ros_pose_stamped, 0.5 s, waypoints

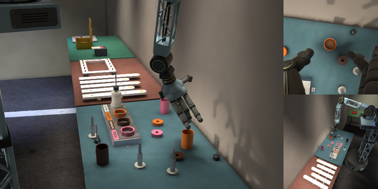R 695 -103 964, 39 -9 -92, -18 -98 2, 93, tips 0 -59 176, 30 119 162, 0 57 178, -30 120 162. Camera -91 -1154 1576, 44 81 -37, 88 -48 1
pose: {position: {x: 0.6953, y: -0.1031, z: 0.9640}, orientation: {x: 0.975, y: -0.088, z: 0.202, w: 0.026}}
gripper: {position: 0.0929}
thumb: {thumb_x: 0.0000, thumb_y: -0.0594, thumb_z: 0.1761}
index: {index_x: 0.0303, index_y: 0.1188, index_z: 0.1621}
middle: {middle_x: 0.0000, middle_y: 0.0568, middle_z: 0.1783}
ring: {ring_x: -0.0303, ring_y: 0.1196, ring_z: 0.1615}

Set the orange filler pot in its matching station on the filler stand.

pose: {position: {x: 0.7095, y: -0.1070, z: 0.9014}, orientation: {x: 0.975, y: -0.088, z: 0.202, w: 0.026}}
gripper: {position: 0.0824}
thumb: {thumb_x: 0.0000, thumb_y: -0.0536, thumb_z: 0.1756}
index: {index_x: 0.0303, index_y: 0.1244, index_z: 0.1565}
middle: {middle_x: 0.0000, middle_y: 0.0473, middle_z: 0.1778}
ring: {ring_x: -0.0303, ring_y: 0.1247, ring_z: 0.1567}
